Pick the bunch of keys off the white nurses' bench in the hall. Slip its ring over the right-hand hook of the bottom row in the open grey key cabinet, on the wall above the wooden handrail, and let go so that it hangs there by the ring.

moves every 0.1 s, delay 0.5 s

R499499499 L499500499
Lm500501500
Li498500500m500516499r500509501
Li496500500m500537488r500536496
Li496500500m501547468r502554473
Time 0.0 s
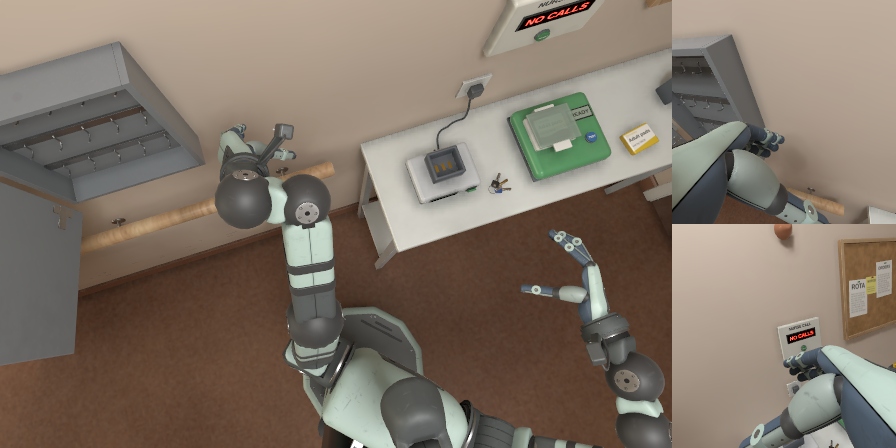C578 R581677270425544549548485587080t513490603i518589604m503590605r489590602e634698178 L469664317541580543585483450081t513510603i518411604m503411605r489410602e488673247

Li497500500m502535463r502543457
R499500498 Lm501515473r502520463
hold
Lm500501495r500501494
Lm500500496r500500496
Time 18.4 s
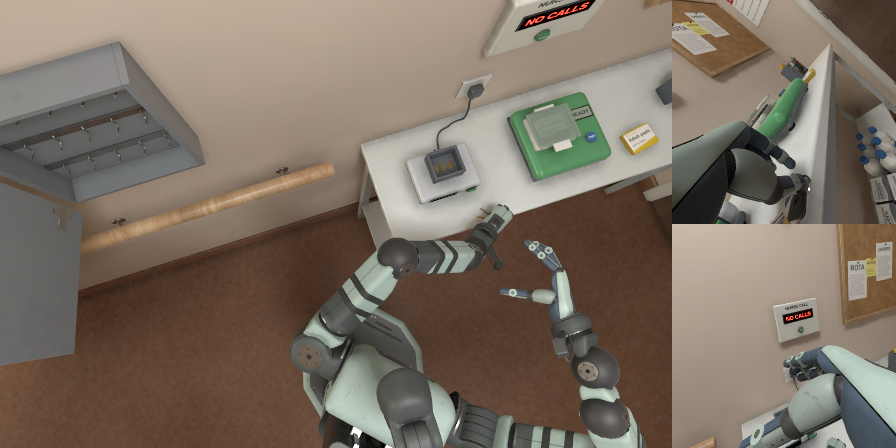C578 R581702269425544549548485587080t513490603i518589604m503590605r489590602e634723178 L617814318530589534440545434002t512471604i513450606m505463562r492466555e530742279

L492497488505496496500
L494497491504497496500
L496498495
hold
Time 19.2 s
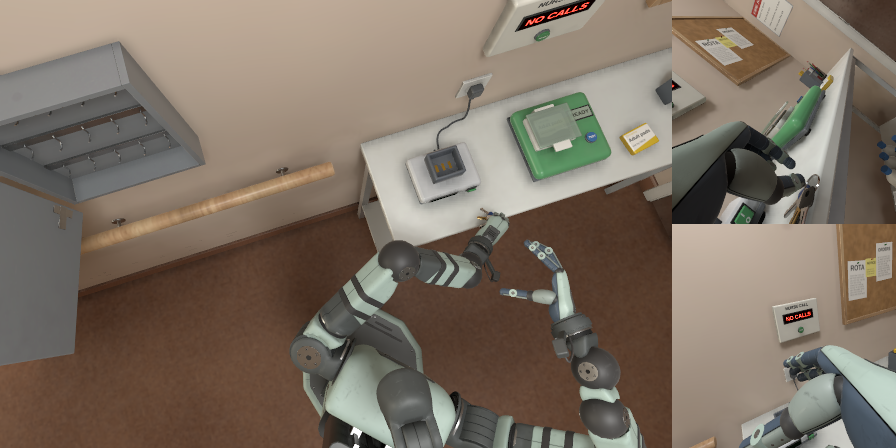C578 R581702269425544549548485587080t513490603i518589604m503590605r489590602e634723178 L613809312535582545449557436002t512471604i513450606m505463562r492466555e530740277

L495504495509500493500t500507500i499493500e503515505
L494505495511500492500e502522509
L492506495512500491500i500497500e505526508
L492506494513500490500
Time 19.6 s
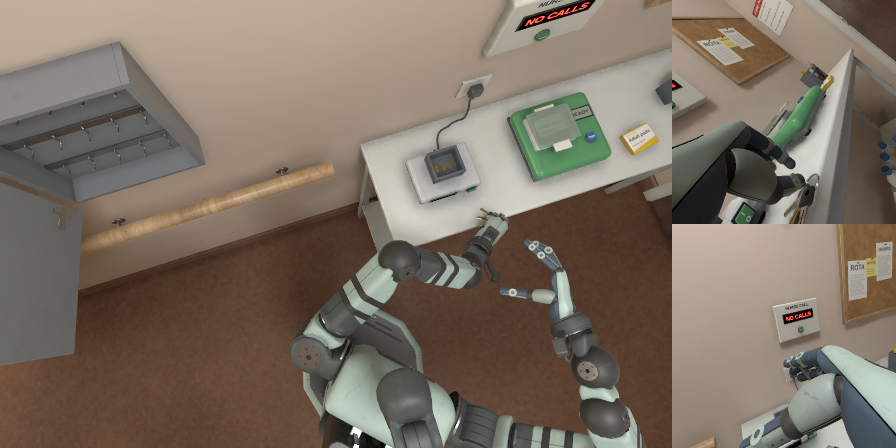C578 R581702269425544549548485587080t513490603i518589604m503590605r489590602e634723178 L613809312536581546450559437002t512471604i513450606m505463562r492466555e531740277

L494508494513500489500
L495508495513500489500
L495510499514500490500
L496512503513500490500
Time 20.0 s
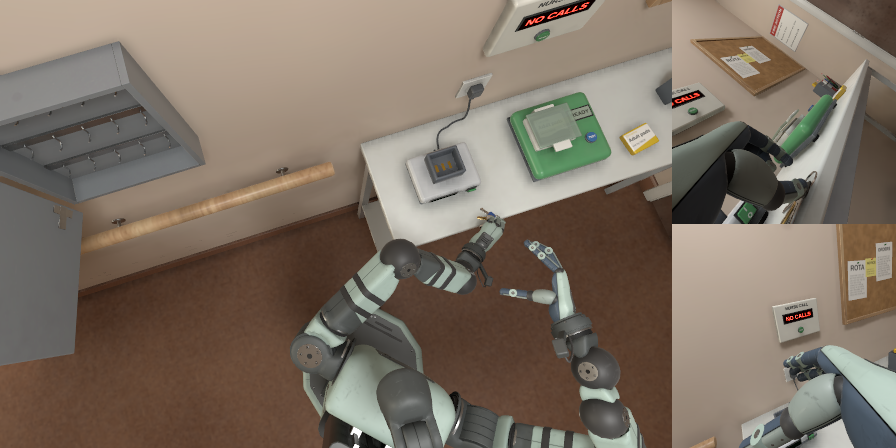C578 R581702269425544549548485587080t513490603i518589604m503590605r489590602e634723178 L611811311544570556456571445012t512478604i512444606m505463563r492466555e532746279

L499508506509500493500
L500503509504500497500
L500500509
L499498506500500499500
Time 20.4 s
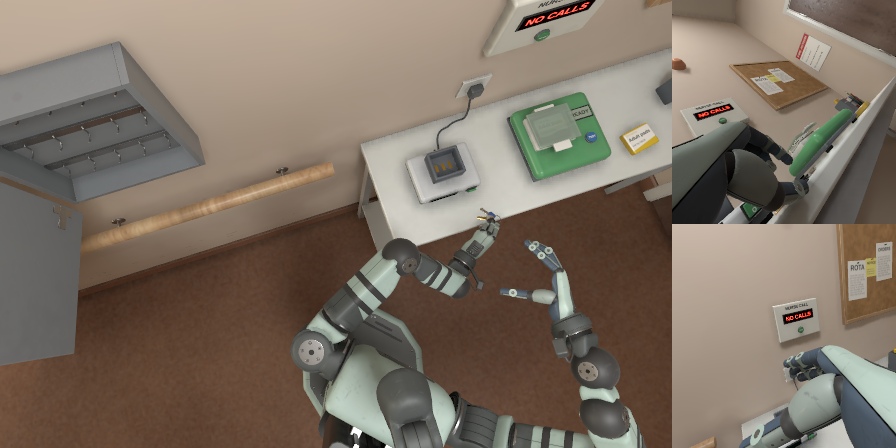C578 R581702269425544549548485587080t513490603i518589604m503590605r489590602e634723178 L609814309555547569470588463012t512478604i513443605m505463563r492466555e534763282

L498498504
L498499503
hold
Lt497499500
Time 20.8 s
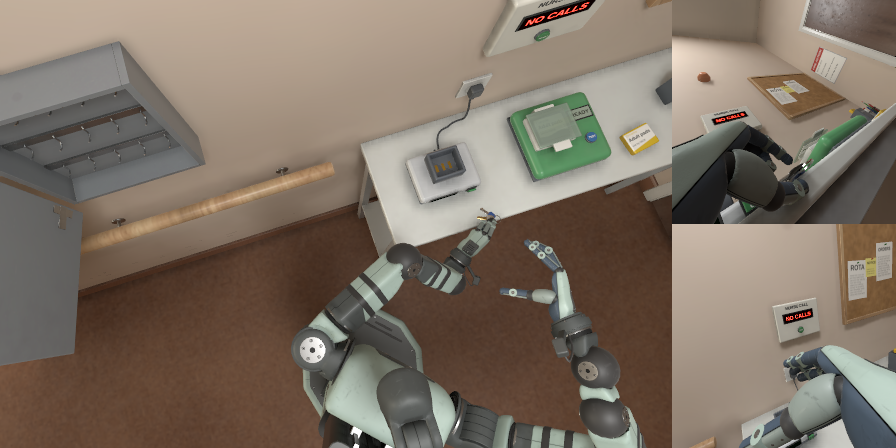C578 R581702269425544549548485587080t513490603i518589604m503590605r489590602e634723178 L610817313557538573476593471013t512478604i513443605m505463563r492466555e537767280

L498499501
L498499498t496498500
L498499496
Lt496498499
L498499498
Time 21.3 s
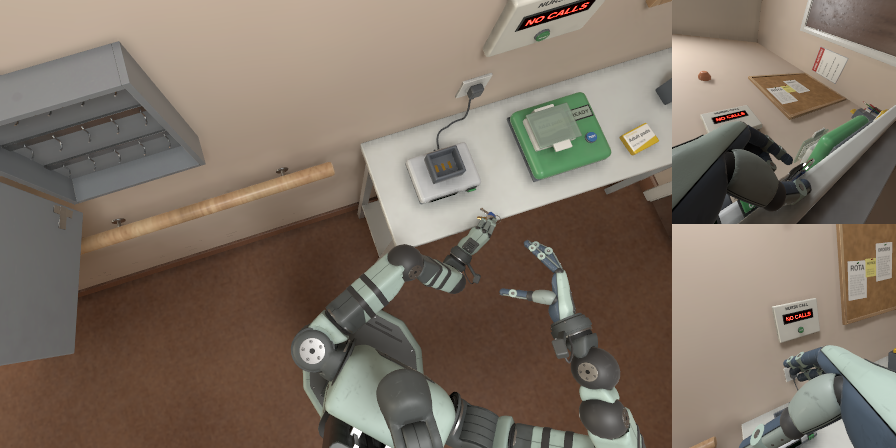C578 R581702269425544549548485587080t513490603i518589604m503590605r489590602e634723178 L610816313558538572477593470014t515479605i513443605m505463563r492466555e537766279

hold
hold
Lt500499500i500502500
Lt501496500i500506500
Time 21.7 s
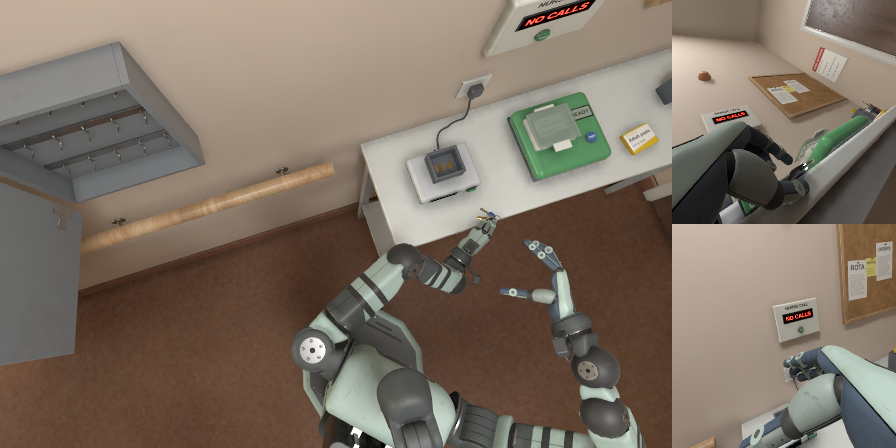C578 R581702270425544549548485587080t513490603i518589604m503590605r489590602e634723178 L610816313558538573477593470012t512478605i513443605m505463563r492466555e537767280

hold
Lt501496500i501506500
Lt501497500i501506500
Lt500497500i501506500
Lt500496500i501506499
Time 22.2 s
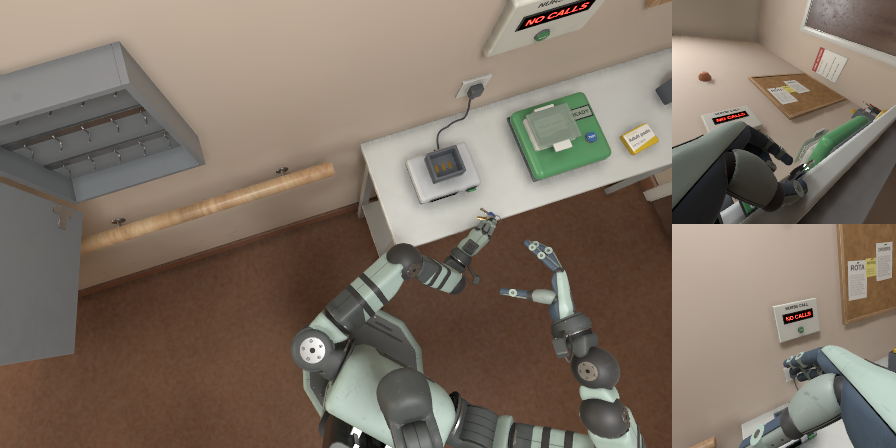C578 R581702269425544549548485587080t513490603i518589604m503590605r489590602e634723178 L610816312558538573477593471010t512477604i513445606m505463563r492466555e537767280

Li501505499
Lt499496500
Lt499496500i499500500
Lt500497499i500504499
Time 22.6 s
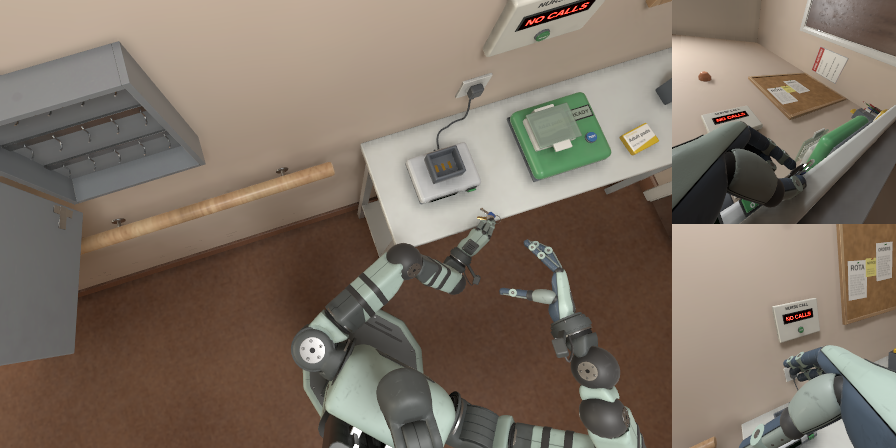C578 R581702269425544549548485587080t513490603i518589604m503590605r489590602e634723178 L610816312558538573477593471002t513473604i514453606m505463563r492466555e537767280

Lt500491497i501510496m500500498r500500498
Lt501487495i503516493m500500497
Lt500489496i502513494r500500497
Lt500494498i502507497m500500497
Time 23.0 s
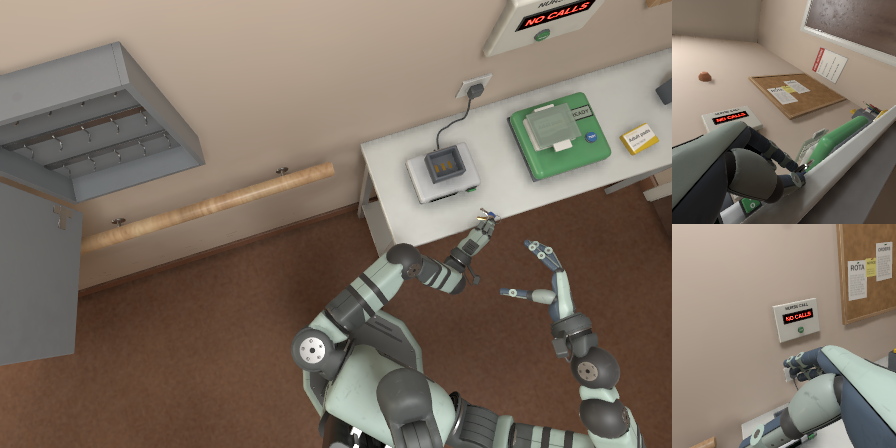C578 R581702269425544549548485587080t513490603i518589604m503590605r489590602e634723178 L610816312558538573477593471000t513470605i514455606m505463563r492466555e537767280

L499497499t499496498i501505498r500500498
L499494498m500500497r500500498
L498490499r500500498
L497487501t500495499i501506498m500500497r500500498
L497485504
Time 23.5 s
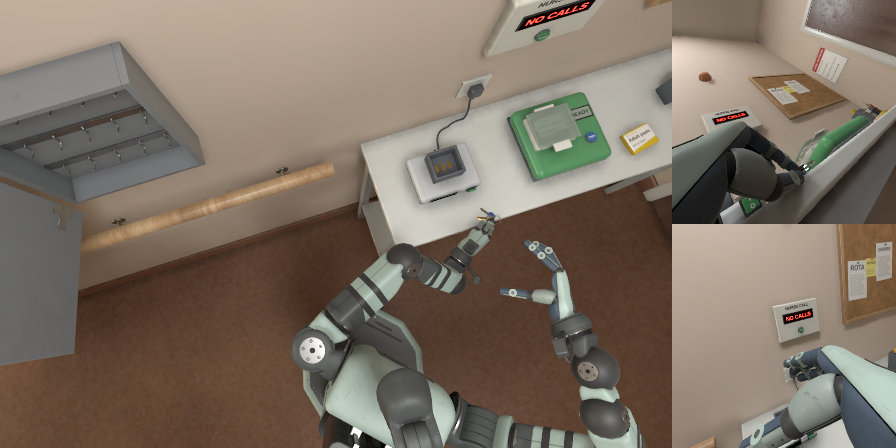C578 R581702269425544549548485587080t513490603i518589604m503590605r489590602e634723178 L610816312558537573477593471000t514468604i514457605m505463560r492466553e537767280

L497483506
L497485506m500500499r500499499
L497489504
L497494502
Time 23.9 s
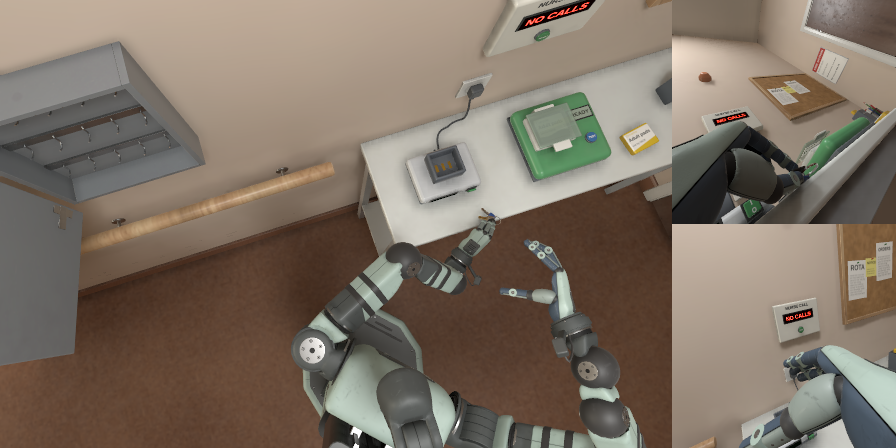C578 R581702270425544549548485587080t513490603i518589604m503590605r489590602e634723178 L610813312558538572477593471000t513469604i514457605m505463557r492466550e536764281

hold
hold
hold
L494490505499501498500
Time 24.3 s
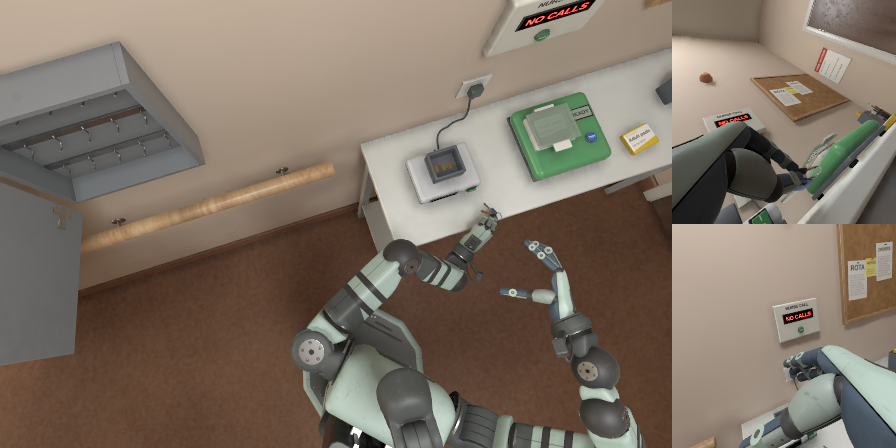C578 R581702269425544549548485587080t513490603i518589604m503590605r489590602e634723178 L609808314558538572477593471000t513469604i514458605m505463555r492466549e534760281

L489481512498501496500
L483473517498501494500
L478468519497502492500
L474464520497502492500t502495498r500499500
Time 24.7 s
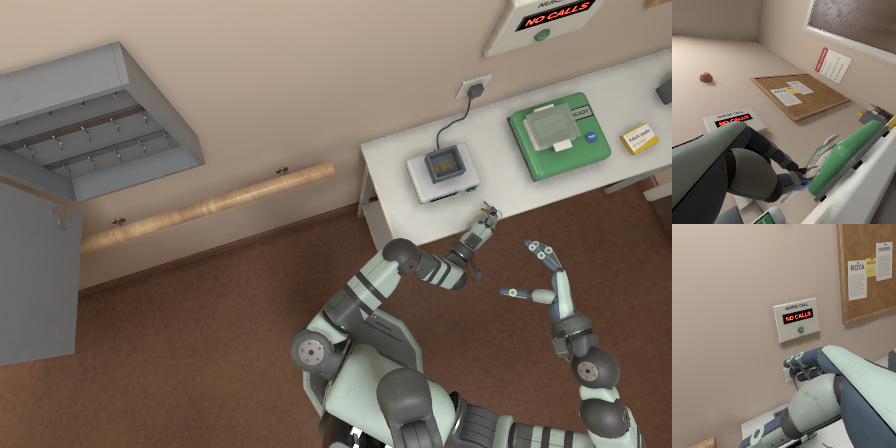C578 R581702269425544549548485587080t513490603i518589604m503590605r489590602e634723178 L609806315558538572477593471000t513469604i514458605m505463554r492465549e534759281

L471462520497502493500
L467462519497501494500
L464463518497500494500
L462466516498499495500
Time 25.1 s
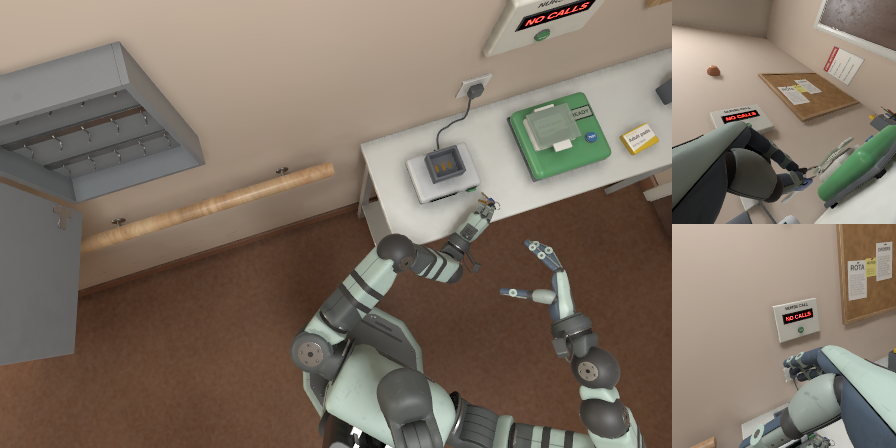C578 R581702269425544549548485587080t513490603i518589604m503590605r489590602e634723178 L604798321562536570482593468000t513469604i514458605m505463554r492465549e530752283

L460469514498498496500
L458471514499496497500
L457472513500495498500
L455474512500494498500
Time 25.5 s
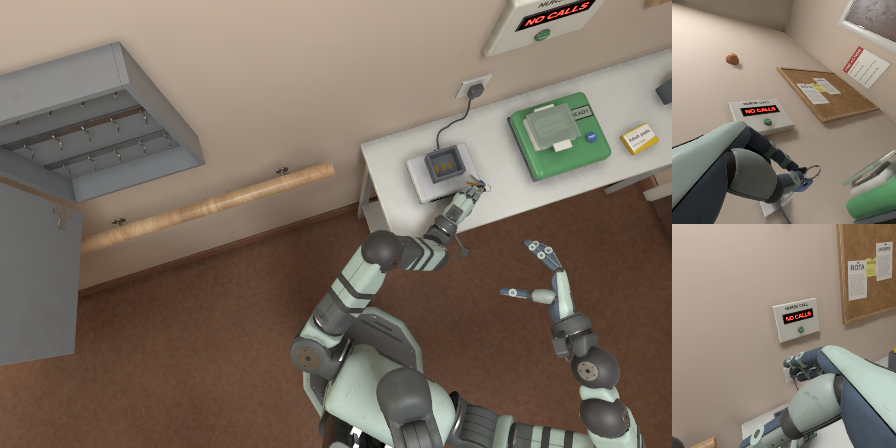C578 R581702269425544549548485587080t513490603i518589604m503590605r489590602e634723178 L589779331567532567492593463000t513469604i514458605m505463554r492464549e518731281

L455475510500494498500
L454476509500493498500
L454477508501492499500
L454478507502491499500
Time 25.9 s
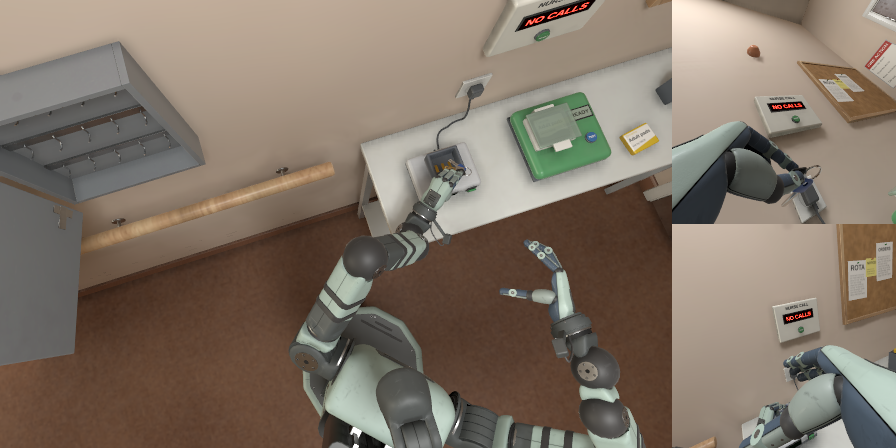C578 R581702269425544549548485587080t513490603i518589604m503590605r489590602e634723178 L571766338565530570499592462000t514469604i514458605m505463554r492464549e509718275

L454478506502491498500
L452478505502491498500e491489484
L453478502502490499500e493490483
L454478500502490499500t500494498e484491485
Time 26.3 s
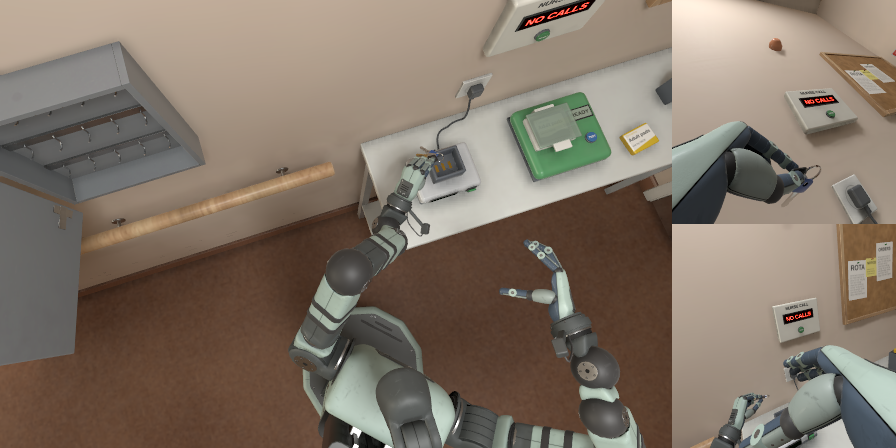C578 R581702269425544549548485587080t513490603i518589604m503590605r489590602e634723178 L553757342559529575504592462000t514469604i514458605m505463554r492464549e502710269

L453478499503489498500r500500499e480491487
L452478498503489498500e476493488
L452479496503489497500e475493487
L452479494504489497500e480496492
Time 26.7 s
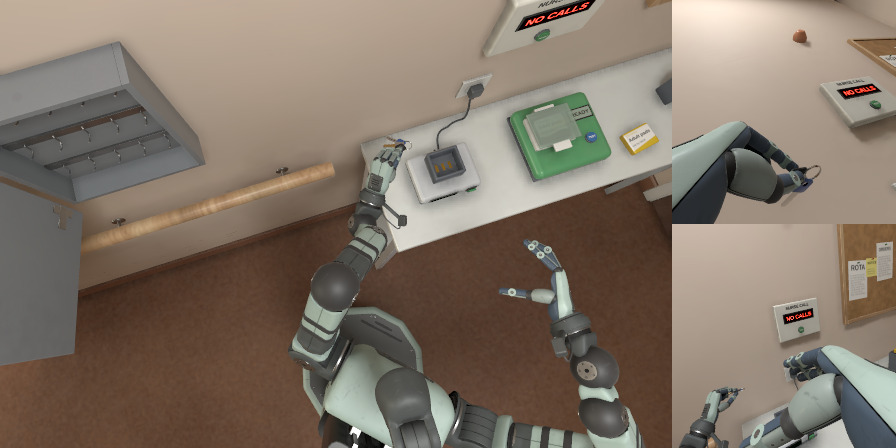C578 R581702270425544549548485587080t513490603i518589604m503590605r489590602e634723178 L529746345547525585512593466000t514469604i514458605m505463554r492464549e495703259

L452479492504489497500e491499498
L455478490505488497500t501494498e495499503
L456477488505488497500t501492498i501507497m500499499e497501503
L456479488505488497500t501491497i501509496e513501501
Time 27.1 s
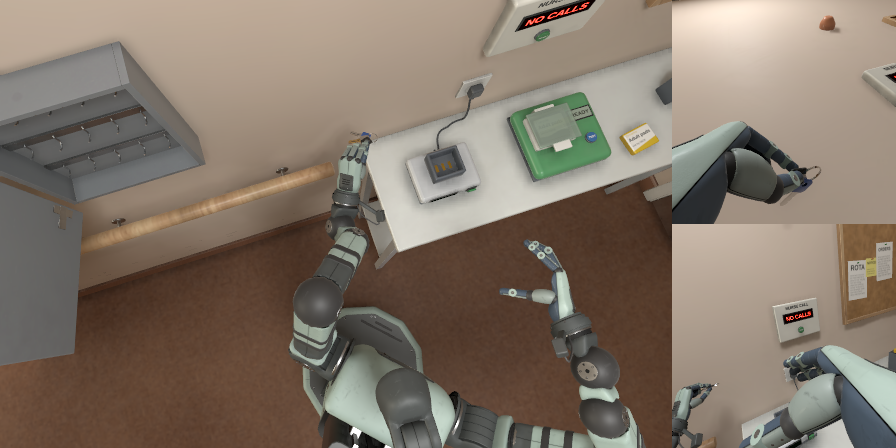C578 R581701270425544549548485587080t513490603i518589604m503590605r489590602e634723178 L511738345535520591519594472000t513469604i514458605m505463554r492464548e488700254

L457480486505489497500t502489496i502511495e541503500
L459479483506489496500t502487495i502512495m500500499e554507502
L460477481507488496500i502513494r500499499e545510503
L458479479508487496500t502487495e533510506
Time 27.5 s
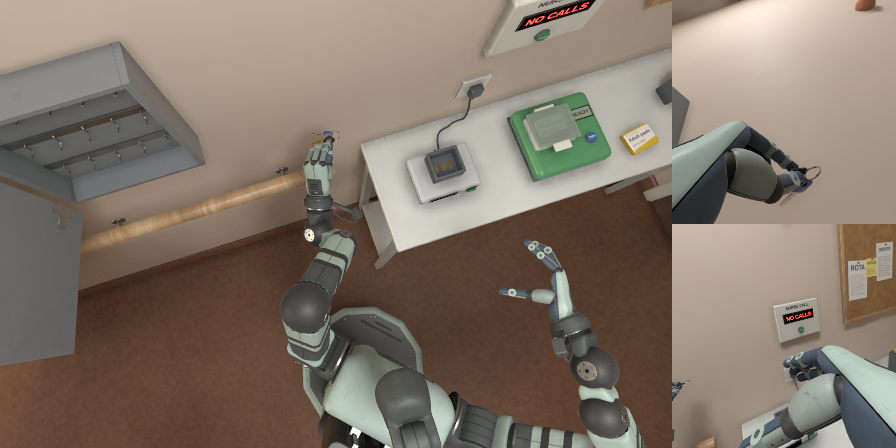C578 R581702270425544549548485587080t513490603i518589604m503590605r489590602e634723178 L488727341518513598529594483000t513468604i514458605m505463554r492464548e482699252

L457480478508487495500e526511508
L457481477509487495500e522513513
L458482476510487495500e519515518
L458483475511487495500e515518525
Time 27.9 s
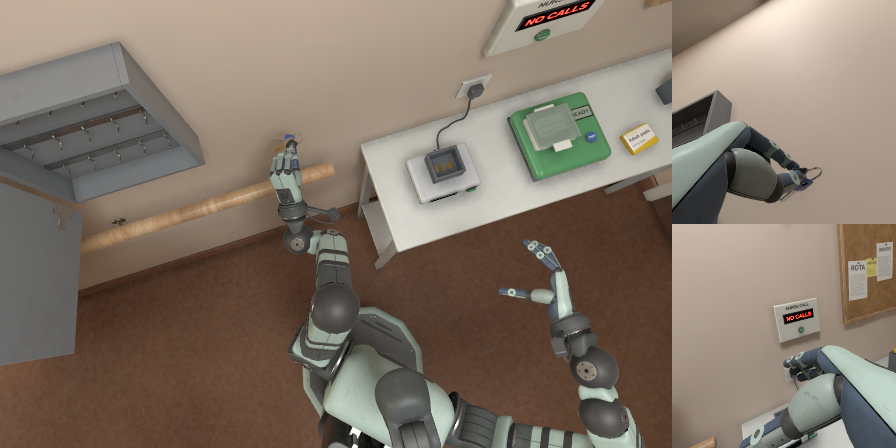C578 R581702270425544549548485587080t513490603i518589604m503590605r489590602e634723178 L469718334501504600535593496000t513468604i516458605m505462553r492464547e500701252

L458485476512487495500e509520531
L456490479513487496500e501526542
L455495483514488497500e493532549
L458501490512490498500e487536549
